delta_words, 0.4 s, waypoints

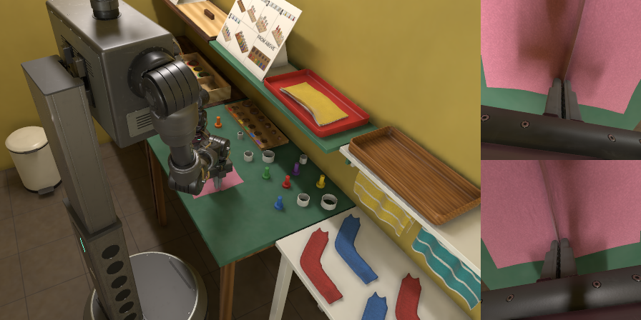R -39 1142 1150, 0 100 0, 88 0 48, 2. L -138 1142 1334, 0 100 0, -88 0 -48, 2. Base. Camera 1155, 3 66 75, 100 -5 0

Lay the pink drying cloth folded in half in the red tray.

R right 23 up 143 near 16 tipaway 1 ccw 1 tipright 3 close 1 L right 17 up 144 near 18 tipaway 1 ccw 1 tipright 3 close 1 B500500500
